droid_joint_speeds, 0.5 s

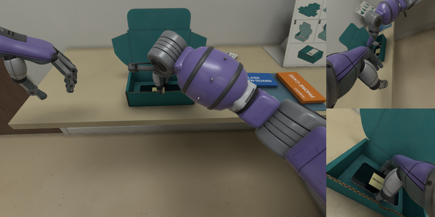R joints 99 13 -61 85 30 -86 54, 641 9 777, 0 0 -100, 100 5 0, 74, tips 16 3 124, 21 93 126, 4 91 125, -12 93 122. L joints 88 63 -26 112 97 -87 -19, 480 241 913, 0 0 -100, -50 87 0, 39, tips 15 -20 124, 21 -74 125, 4 -74 125, -13 -75 121. Torso joints 263. Base. Head 0 47. Camera 207 0 1144, 68 0 -73, 0 -100 0

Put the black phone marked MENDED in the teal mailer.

[0.10, 0.01, 0.00, 0.04, 0.09, -0.08, 0.01, 0.19, 0.000, 0.000, 0.000, 0.000, -0.004, 0.000, 0.000, 0.004, 0.001, 0.000, 0.000, 0.000, 0.01, 0.00, 0.00, 0.00, 0.01, 0.00, 0.01, 0.59, 0.000, 0.000, 0.000, 0.000, 0.000, 0.000, 0.000, 0.000, 0.000, 0.000, 0.000, 0.000, -0.002, 0.000, 0.000, 0.000, 0.00, 0.00]
